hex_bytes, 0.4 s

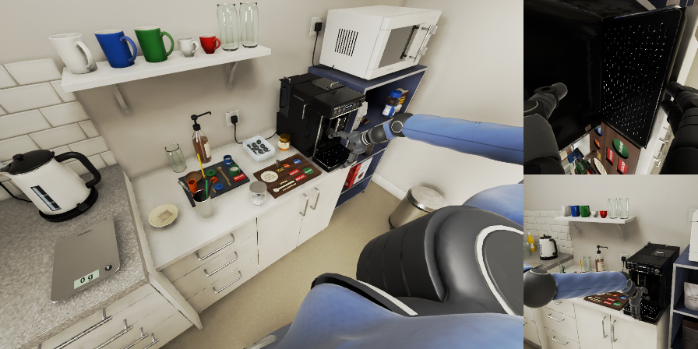R 403 667 888, -37 74 56, 40 67 -62, 150, tips 0 -80 177, 15 93 173, -15 93 173. Base. Head -34 44. Camera 745, 0 69 72, 100 1 0

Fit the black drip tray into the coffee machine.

7FE7F180F8008008001CD800800800800766819800767819800800800800800
